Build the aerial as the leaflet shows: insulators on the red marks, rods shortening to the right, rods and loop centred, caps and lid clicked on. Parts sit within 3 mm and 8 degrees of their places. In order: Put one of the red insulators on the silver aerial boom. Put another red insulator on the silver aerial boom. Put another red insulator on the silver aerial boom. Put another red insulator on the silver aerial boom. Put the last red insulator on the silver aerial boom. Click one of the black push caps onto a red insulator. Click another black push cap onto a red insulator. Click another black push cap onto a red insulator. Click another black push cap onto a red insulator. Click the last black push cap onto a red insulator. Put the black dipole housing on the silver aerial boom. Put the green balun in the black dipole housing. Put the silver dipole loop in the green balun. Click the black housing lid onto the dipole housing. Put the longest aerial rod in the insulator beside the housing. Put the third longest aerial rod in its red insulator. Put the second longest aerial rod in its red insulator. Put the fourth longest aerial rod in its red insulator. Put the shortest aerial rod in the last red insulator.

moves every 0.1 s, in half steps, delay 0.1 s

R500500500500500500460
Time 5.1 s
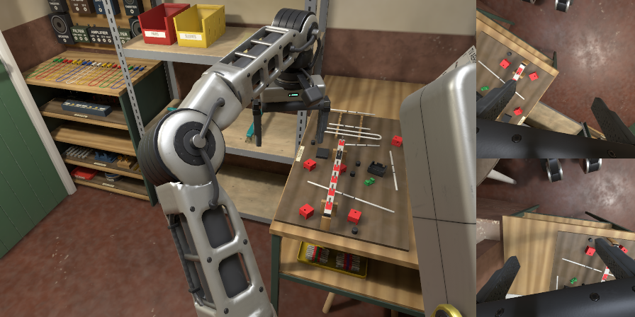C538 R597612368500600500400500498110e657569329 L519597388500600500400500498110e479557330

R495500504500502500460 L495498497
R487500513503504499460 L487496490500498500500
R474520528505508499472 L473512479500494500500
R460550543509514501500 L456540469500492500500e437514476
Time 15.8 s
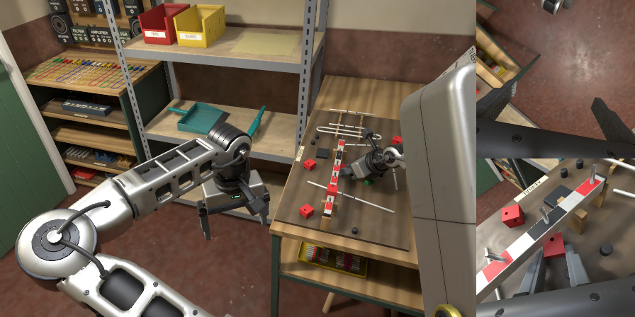C538 R574676457458569558581500559028e626617362 L491636366500600500404500472110e440582315

R524492507
R529490506
R531488502
R518472501
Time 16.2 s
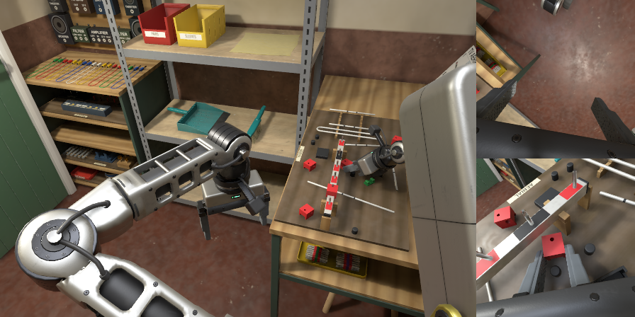C538 R580674458458570558581500559028e628617361 L491636366500600500404500472110e440582315

R504456500
R499440497500502500500
R497434493500506500500
R486438480500514500500e508422491
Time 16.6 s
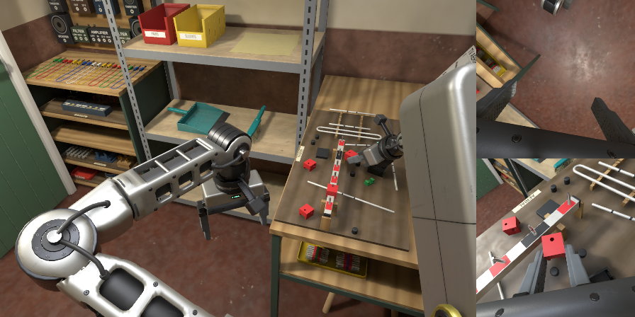C538 R581664458458569559581500558028e631612361 L491636366500600500404500472110e440582315

R475452464500522500500e498406487
R469468451498526499500e485404482
R466482447498526499500
R469488446499528502500e445410479
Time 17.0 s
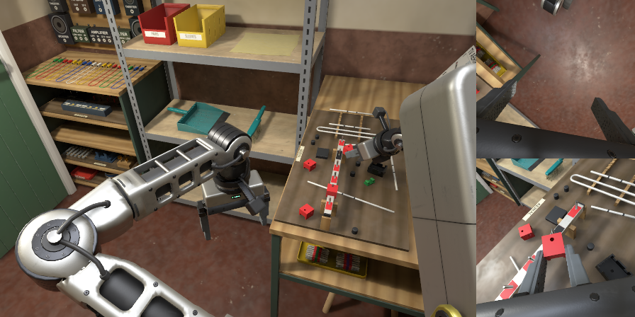C538 R576654450469569565590499544028e631593358 L491636366500600500404500472110e440582315

R471492447499532502500e445428479
R474496447497534501500e460456485
R469496446499534502500e476480493
R464496436502540501500e482496499
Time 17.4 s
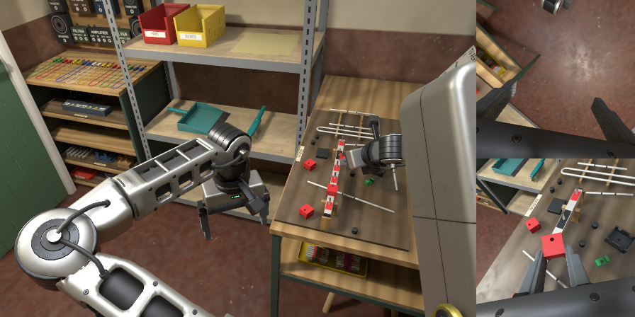C538 R568653436486570570598500520028e619577353 L491636366500600500404500472110e440582315

R457496425500546500500e475508506
R454496418500548500500e467520513
R452498417499546502500e450518510
R452502417499542502500e433508502
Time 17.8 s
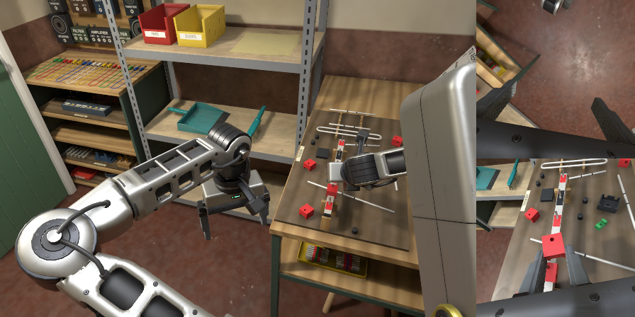C538 R559651419510569572599500486028e612580355 L491636366500600500404500472110e440582315

R454506418500536500500
R464514436498524499500
R475518459498514499500
R490512482
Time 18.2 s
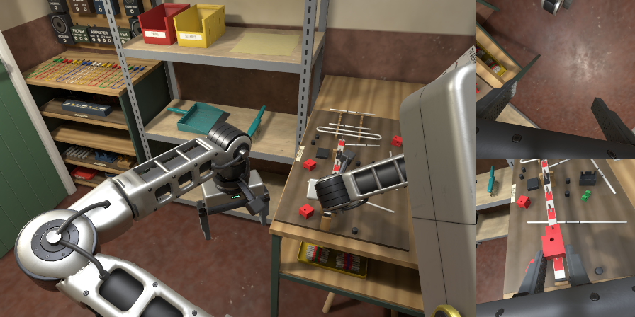C538 R551653406523569568595500468028e601580354 L491636366500600500404500472110e440582315

R497504493
hold
hold
R499508502496500502500
R500516500493500503500
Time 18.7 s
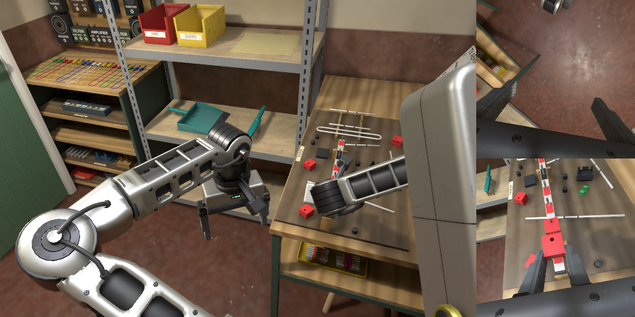C538 R551654405524569568594500467028e599581354 L491636366500600500404500472110e440582315

R500520500
R500522500
R500526500
R500528500
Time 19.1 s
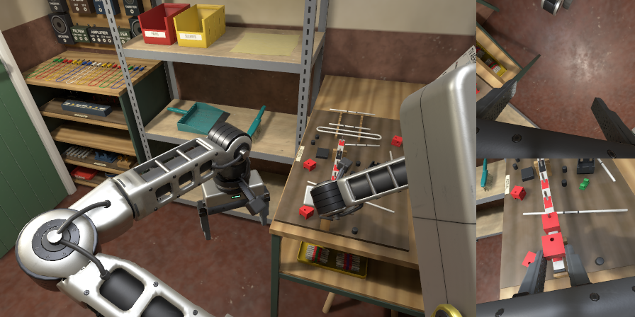C538 R551658405523572566594500467028e599583355 L491636366500600500404500472110e440582315

R500526500503500499500
R500520500505500499500
R500512500
hold
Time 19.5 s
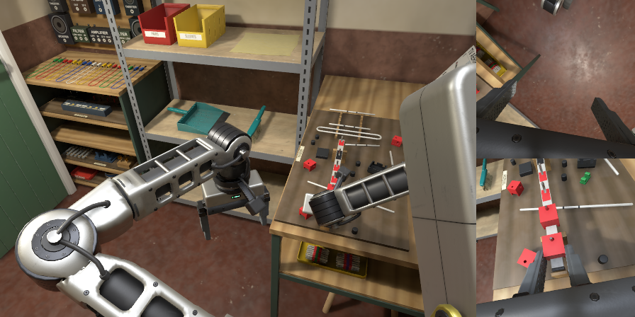C538 R550664405524570567594500467028e597586356 L491636366500600500404500472110e440582315

R500502500500500500500
hold
R501502498500500500510
R500502500500500500507
hold
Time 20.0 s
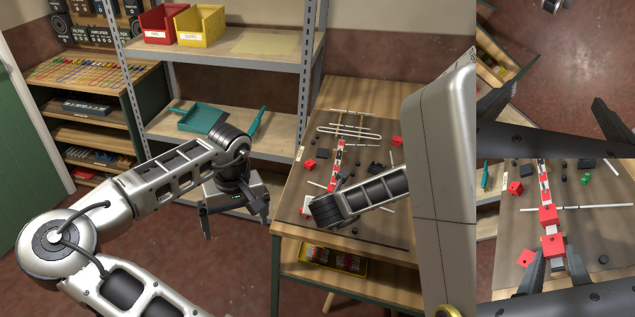C538 R551664405524569568594500467038e597587356 L491636366500600500404500472110e440582315

R500500500
hold
hold
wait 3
L509486508500502500500
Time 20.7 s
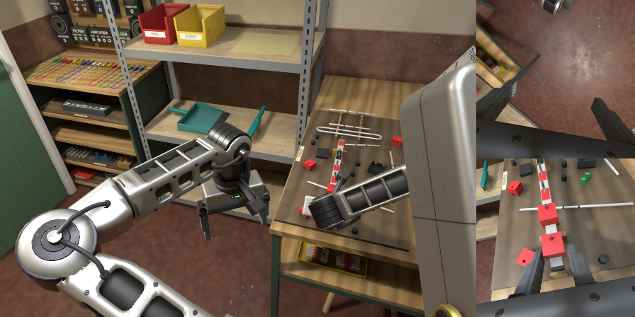C538 R551664405524569568594500467035e597587356 L491636366500600500404500472110e440582315

L523474521500504500500
L547476542500508500500
L566488561500512500500
L577502570500514500500e572474571
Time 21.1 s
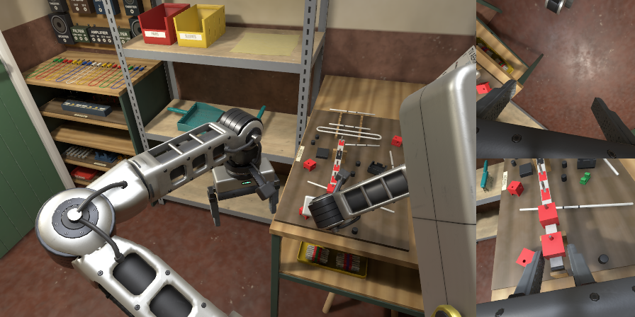C538 R550664405524569568594500467035e597587356 L498632373500600500403500476110e445578320

L574510568501514498500e572484567
L555518552501510498500e553496551
L534524532501506498500
L517516515
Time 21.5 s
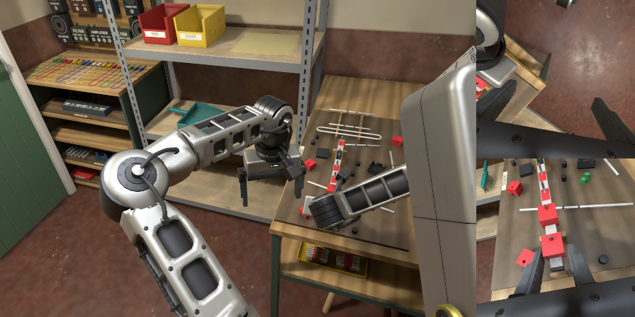C538 R551664405524569568594500467035e597586356 L512635386500600500401500485110e461575336

R499498497
R495486485
R491470472497500501500 L498500499500500500500
R498456461487504506500
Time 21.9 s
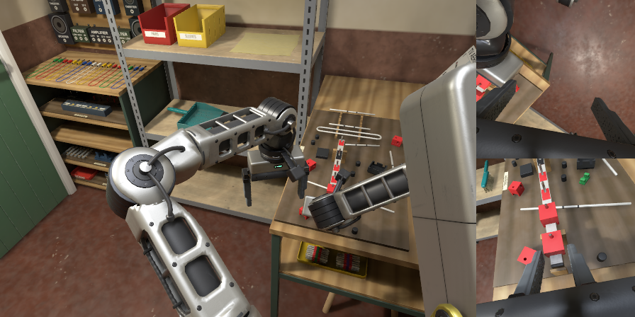C538 R550661401524570568594500467035e597584355 L513636387500600500401500486110e461576336

R510448460472508511500 L500500500
R528444465457512516500
R538444472447516522500
R544444477442516526500
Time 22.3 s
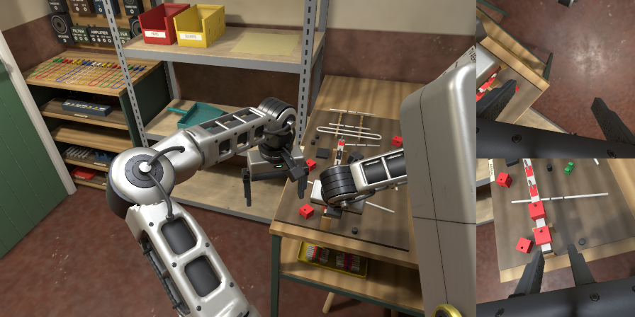C538 R553651395520585548592500460035e606579355 L513636387500600500401500486110e461576336

R546446478443516529500
R547448480448514527500
R545452483459512522500
R535470488475508515500
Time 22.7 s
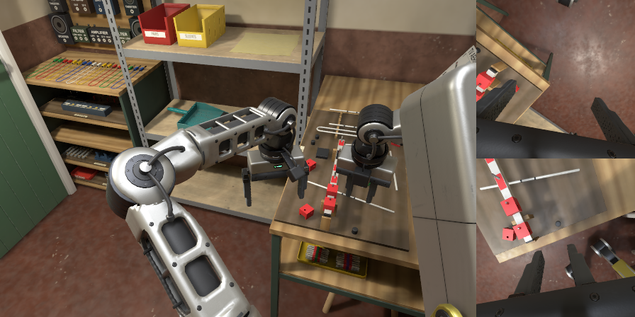C538 R563639390505599509587501450035e624581355 L513636387500600500401500486110e461576336

R522488495486504508500
R513498498
hold
hold
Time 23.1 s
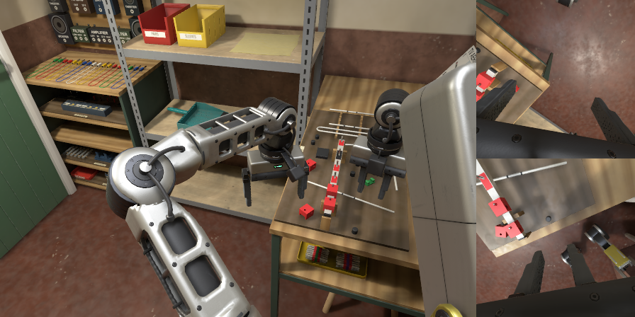C538 R568636389500600500585500448035e631582354 L513636387500600500401500486110e461576336

hold
B500500502
B501500508
B502500517
B503500527
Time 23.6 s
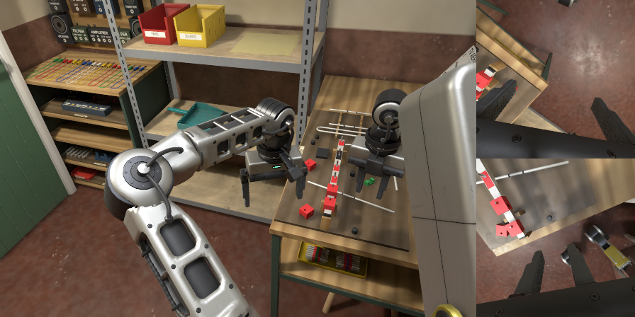C538 R566636389500600500586500449035e630582355 L511636386500600500401500484110e461576336

L497500501 B503500536
R498500499 B504500544
L498500499 B505500552
R497500501 B506500559
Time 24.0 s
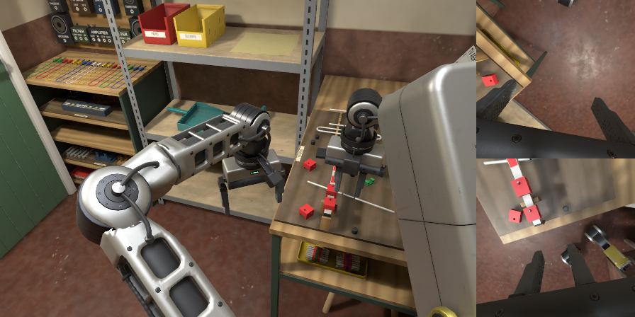C538 R552636391500600500591500460035e621582363 L498636381500600500404500473110e455576326

B507501565
L498500499 B507501570
B507501574
B507500577
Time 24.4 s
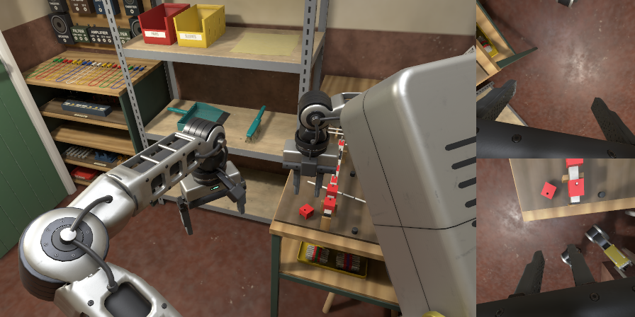C538 R528636391500600500598500479035e602582377 L477636370500600500411500454110e446576308

B508500580
B508500581
R498500499 B508501581
B508501580
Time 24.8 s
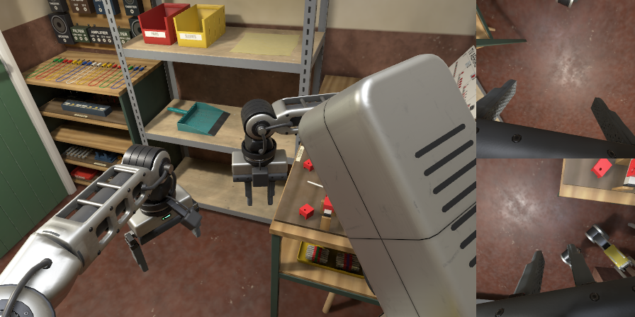C538 R501636384500600500600500503035e576582388 L456636351500600500425500434110e441576284

B508501578
B507500574
B506500570
R502500501 B506501565
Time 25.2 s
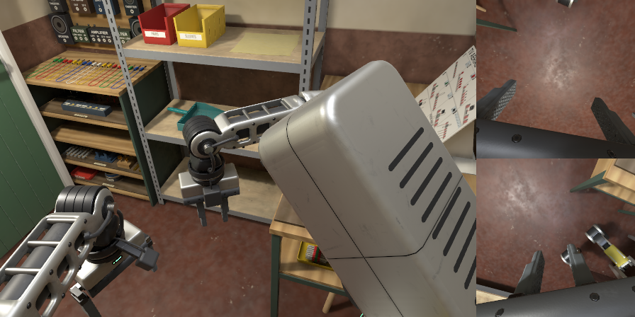C538 R477636371500600500597500526035e549582392 L441636329500600500443501418110e442576260

B506501559
B506500552
B505500545
R502500501 B503500537
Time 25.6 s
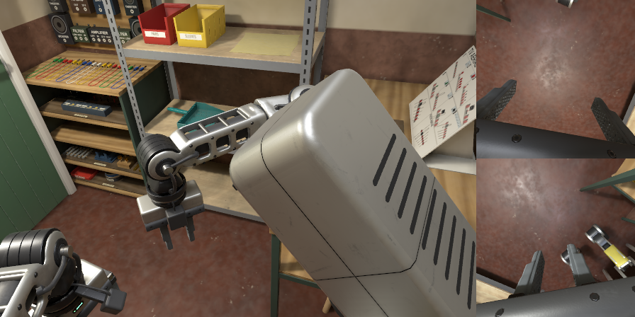C538 R460636357500600500590500544035e523582391 L432636309500600500459500409110e447576238

L502500501 B502500528
B502500518
R501500503 L501500503 B501500509
R501500503 L498500503
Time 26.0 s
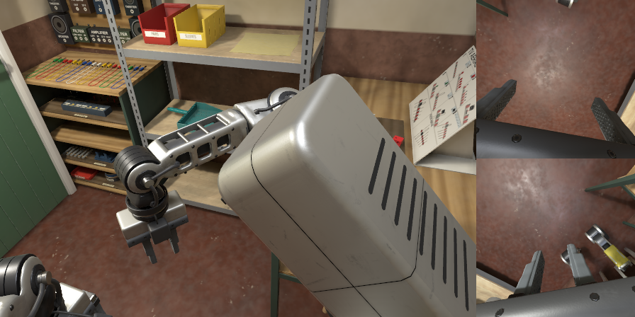C538 R455636351500600500587500549035e517582389 L431636302500600500465500407110e449576233

hold
hold
hold
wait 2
B503500500
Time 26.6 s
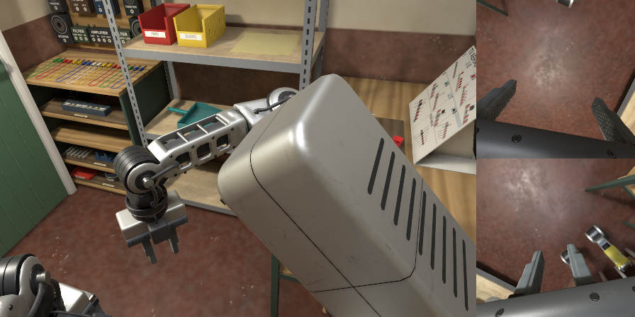C538 R455636351500600500587500549035e517582390 L431636302500600500465500406110e450576233

B510500499
B521500498
B532500498
B542500497
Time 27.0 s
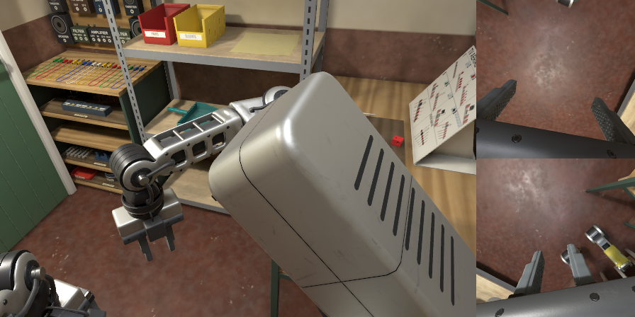C538 R452636353500600500587500549035e513582392 L427636305500600500464500407110e446576235

B550500497
B556500496
B561500495
B565499495
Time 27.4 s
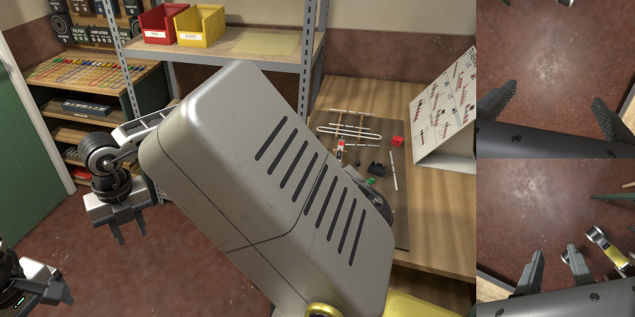C538 R434636364500600500588500548035e496582402 L409636316500600500463500407110e427576246

B567499495
B567500495
B565500496
B562500496
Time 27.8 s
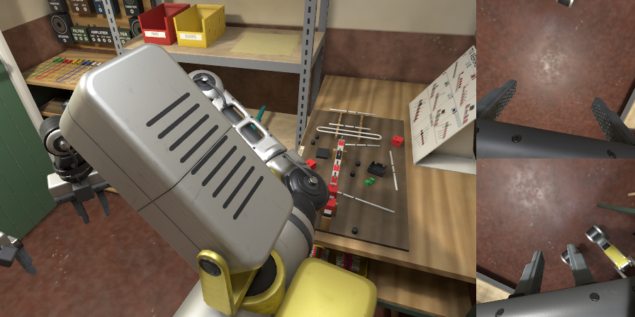C538 R410636380500600500588500547035e472582417 L383636332500600500462500408110e401576262

B558500496
B552500496
B544500497
B535500497
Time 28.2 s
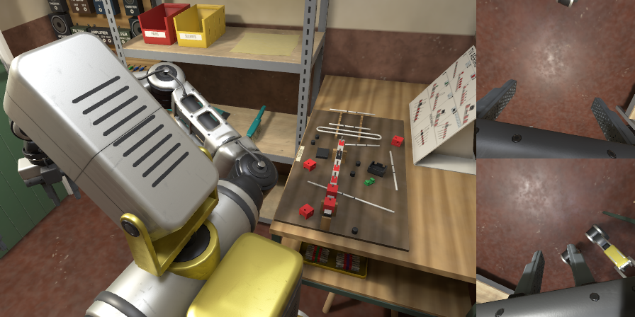C538 R388636394500600500589500546035e451582430 L361636346500600500461500408110e378576276

B525500498
B515500499
B505500499
B503500495
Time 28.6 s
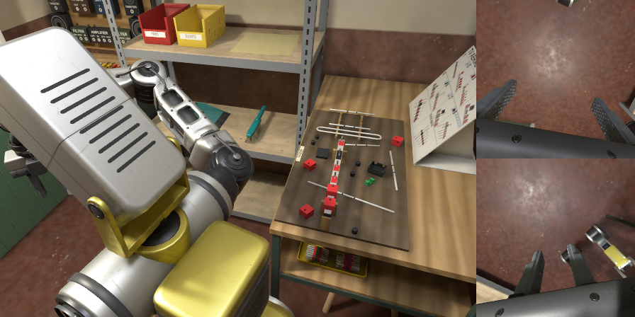C538 R378636401500600500589500545035e441582436 L351636353500600500460500408110e367576282

B506500489
B511499482
B516499475
L501500503 B520499468
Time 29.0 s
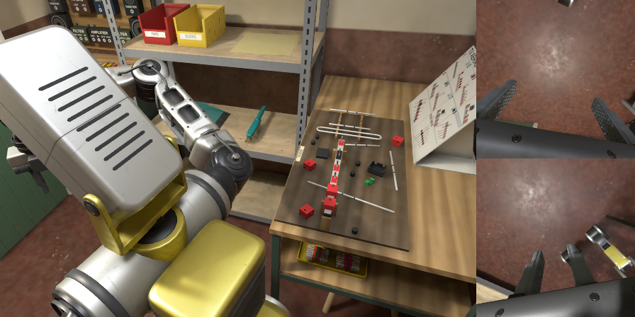C538 R379636404500600500591500542035e443582438 L350636358500600500458500409110e364576287

B524500462
R501500503 B527499456
B531499450
B534498444
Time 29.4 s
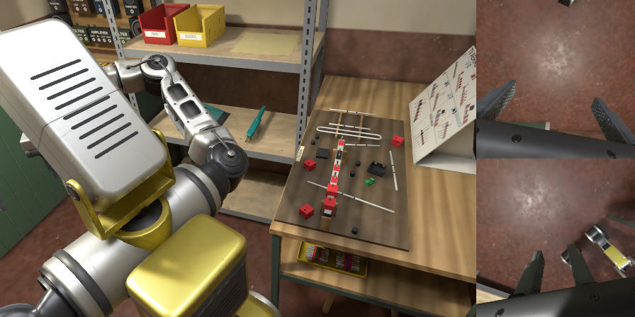C538 R379636420500600500595500532035e447582446 L345636377500600500448500415110e351576305

B537498439
B540498434
L502500501 B542497430
B544497427
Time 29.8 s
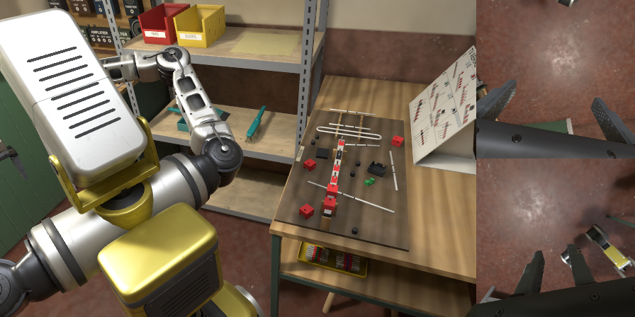C538 R384636445500600500599500514035e455582458 L343636408500600500433500426110e335576336

R502502501 B546497424
B548497421
B550496418
R502500501 L501500503 B551496417
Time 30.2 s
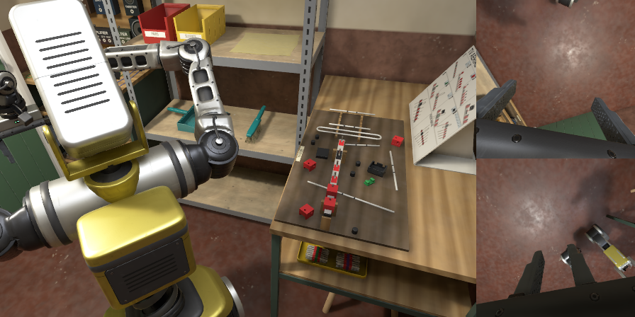C538 R396636473500600500600500491035e468582470 L348636447500600500418500443110e324576379

B551496416
B550496416
B550496416
B550496418
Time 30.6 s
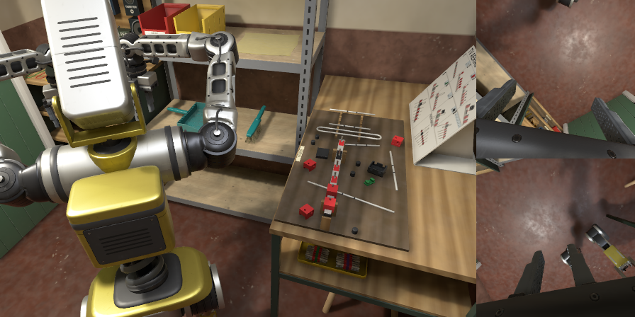C538 R417636501500600500594500466035e486582480 L363636489500600500406500466110e323576429

B550496419
B548496421
B546497423
B544497427
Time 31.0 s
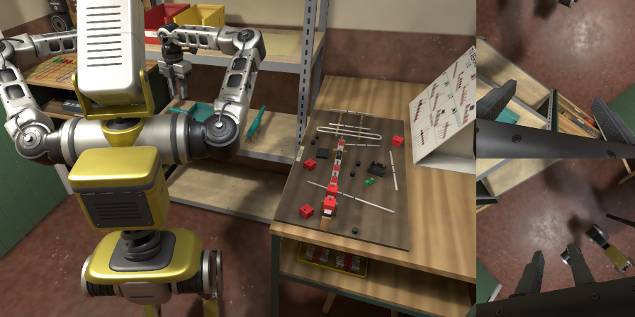C538 R447636525500600500581500442035e509582485 L392636527500600500400500493110e339576486

B542497430
B540498434
B537498439
L498500499 B534498445
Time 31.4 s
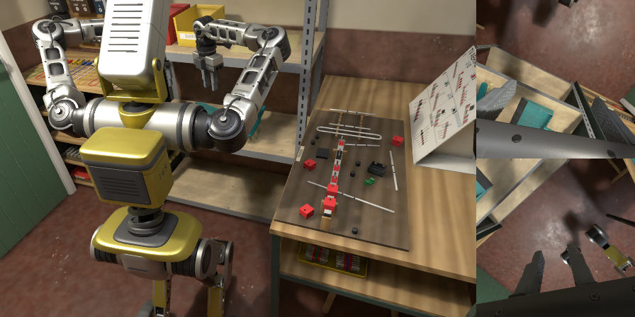C538 R470636535500600500569500428035e522582485 L416636548500600500401500512110e353576512

B530499450
B527499455
R497498501 L498498499 B523499462
B519499468
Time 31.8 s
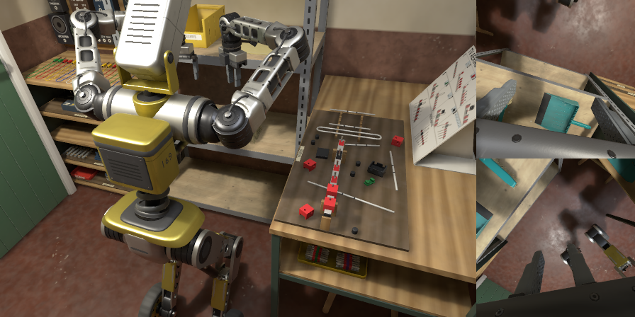C538 R490636540500600500557500418035e534582483 L439636561500600500404500527110e372576536

L498500499 B515500475
R498500499 B511500482
R497500501 L497500501 B507500489
B503500495
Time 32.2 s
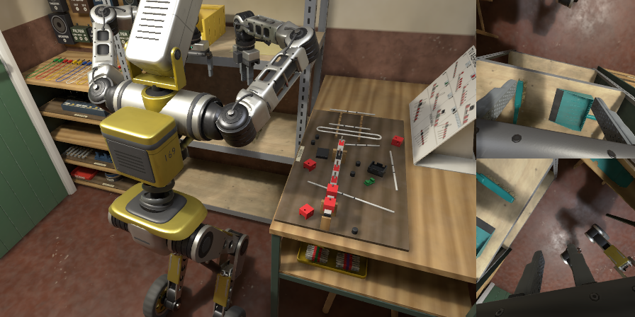C538 R501636542500600500550500413035e539582481 L452636567500600500406500534110e382576547

B500500496
B500500492
B500500486
B500500480
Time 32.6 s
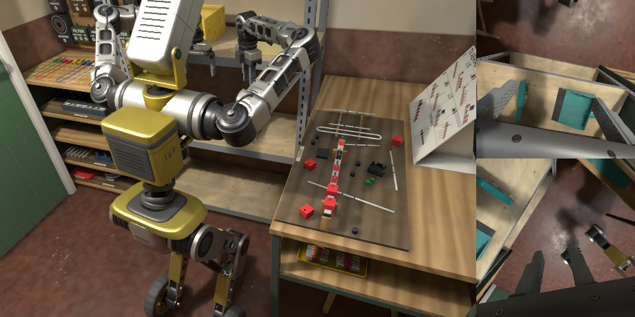C538 R502636541500600500548500413035e540582480 L454636567500600500407500536110e384576549

R501500498 B500500475
B500500469
B500500463
L501500498 B500500458
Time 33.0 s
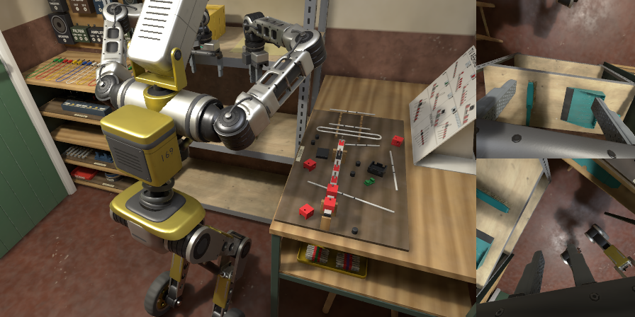C538 R509636536500600500542500409035e542582472 L463636565500600500410500543110e392576552

B500500453
B500500448
B500500444
R501500498 B500500440
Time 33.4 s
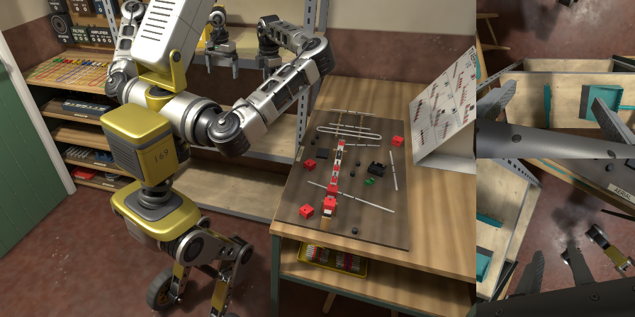C538 R521636525500600500529500404035e545582457 L479636560500600500417500555110e407576557

L502500501 B500500436
B500500432
L501500498 B500500428
B500500425
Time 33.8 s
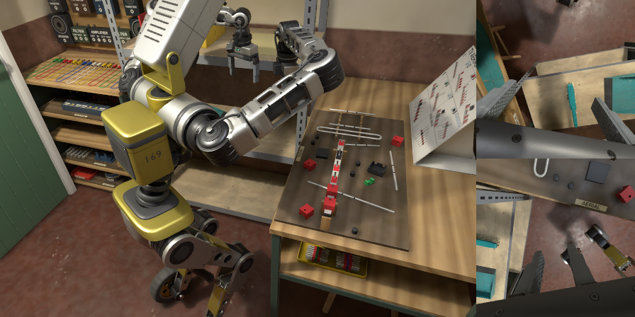C538 R535636507500600500510500400035e545582436 L500636550500600500429500570110e429576561

B500501423
B500501420
R500500500 B500500418
B500499417
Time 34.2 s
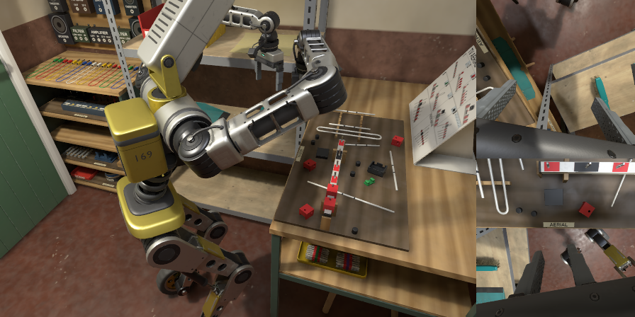C538 R546636483500600500486500401035e539582411 L522636533500600500447500585110e456576560

B500500416
B500500415
B500500414
B500500415
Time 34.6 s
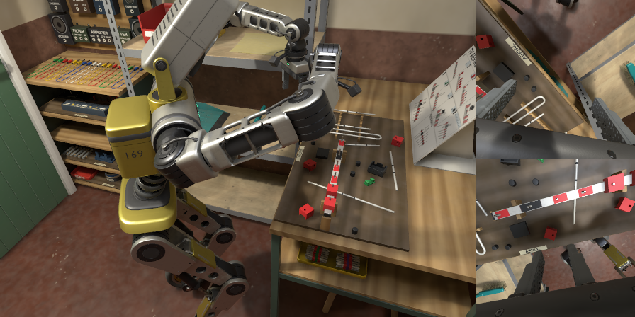C538 R552636454500600500461500408035e526582387 L541636508500600500471500596110e484576552

B500500415
B500500416
B500500417
B500500419
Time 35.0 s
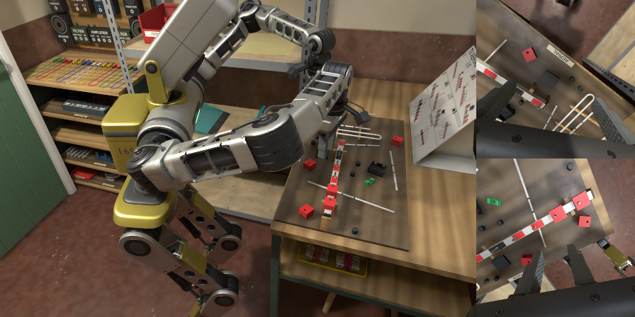C538 R549636425500600500439500421035e508582366 L553636480500600500496500600110e509576536

B500500421
B500500423
B500500426
B500500429
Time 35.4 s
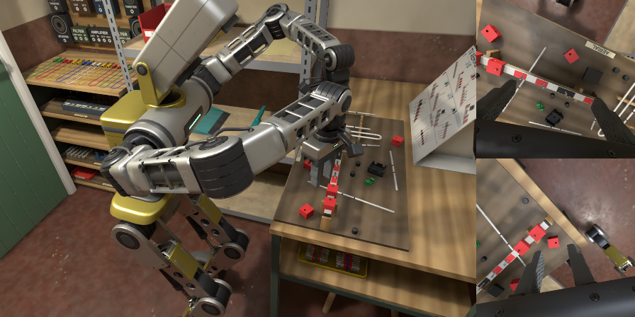C538 R541636398500600500422500438035e486582351 L558636451500600500520500598110e528576516

B500500432
B500500436
B500500441
B500500445
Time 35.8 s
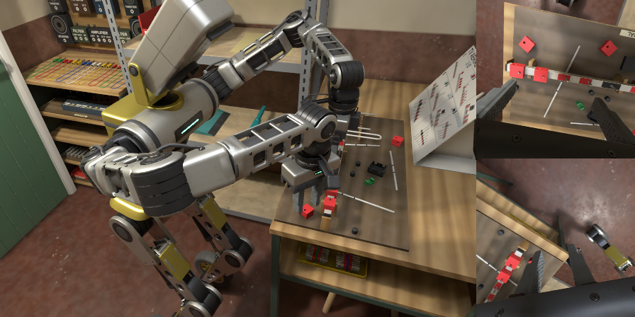C538 R528636378500600500411500455035e465582343 L556636426500600500540500592110e541576496

B500500449
B500500454
R502500501 L502500501 B500500459
B500500465
